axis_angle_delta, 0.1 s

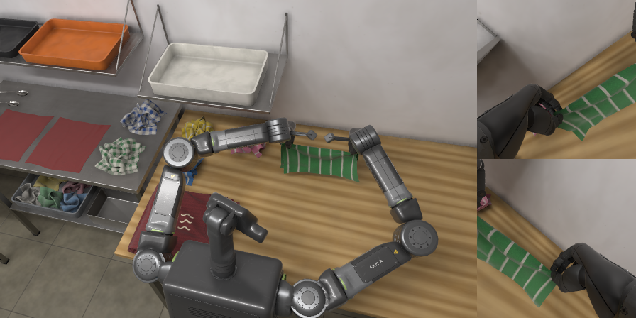R 632 -286 186, 3 0 -100, 100 7 3, 0, tips 17 47 121, 22 58 125, 4 56 124, -12 53 121, -28 55 109. L 624 -66 185, 3 0 -100, -100 -4 -3, 0, tips 17 -42 122, 22 -57 125, 4 -58 124, -12 -54 122, -27 -56 110. Base. Camera -302 -254 1293, 58 24 -78, 27 -96 -10

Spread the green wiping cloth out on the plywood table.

right position: 0.0 0.0 0.2; rotation: -0.49 0.86 0.10 0.1; thumb: 0.1 1.0 -0.5; index: -0.1 -1.0 -0.4; middle: -0.1 -0.2 -0.1; ring: 0.0 0.0 0.0; little: 0.0 0.0 0.0
left position: 0.0 0.0 0.2; rotation: 0.68 0.70 -0.20 0.1; thumb: 0.0 -1.3 -0.5; index: -0.1 1.0 -0.3; middle: 0.1 0.3 -0.1; ring: 0.0 0.0 0.0; little: 0.0 0.0 0.0
base: 0.0 0.0 0.0
